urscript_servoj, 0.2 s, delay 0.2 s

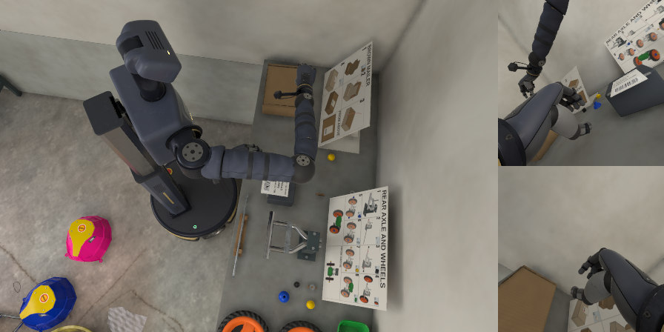R joints 88 37 -106 93 8 -2 80, 627 0 254, 34 48 -81, 47 66 59, 17, tips 15 24 124, 15 69 125, 6 44 75, -10 41 66, -22 40 59. L joints -10 -4 -72 96 -86 -50 76, 314 -201 84, 67 -27 -70, -65 26 -72, 36, tips 15 -21 125, 21 -73 126, 4 -72 126, -13 -73 122, -27 -75 109. Torso joints 714. Base. Camera 40 -637 1386, 17 31 -94, 88 -48 0
servoj([1.5407, 0.6457, -1.8456, 1.6258, 0.1478, -0.0341, 1.3899]) # right
rq_move(210) # right
set_thumb([0.015, 0.024, 0.124]) # right
set_index([0.015, 0.069, 0.125]) # right
set_middle([0.006, 0.044, 0.075]) # right
set_ring([-0.010, 0.041, 0.066]) # right
set_little([-0.022, 0.040, 0.059]) # right
servoj([-0.1683, -0.0621, -1.2544, 1.6794, -1.4938, -0.8800, 1.3195]) # left
rq_move(159) # left
set_thumb([0.015, -0.021, 0.125]) # left
set_index([0.021, -0.073, 0.126]) # left
set_middle([0.004, -0.072, 0.126]) # left
set_ring([-0.013, -0.073, 0.122]) # left
set_little([-0.027, -0.075, 0.109]) # left
set_torso([0.714])
set_base([0.000, 0.000, 0.0000])

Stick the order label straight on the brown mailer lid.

servoj([1.5390, 0.6508, -1.8433, 1.6288, 0.1465, -0.0324, 1.3889]) # right
rq_move(209) # right
set_middle([0.006, 0.043, 0.074]) # right
set_little([-0.021, 0.040, 0.059]) # right
servoj([-0.1682, -0.0649, -1.2548, 1.6767, -1.4938, -0.8802, 1.3172]) # left
set_index([0.021, -0.072, 0.126]) # left
set_middle([0.004, -0.072, 0.125]) # left
set_base([0.000, 0.000, -0.0538])
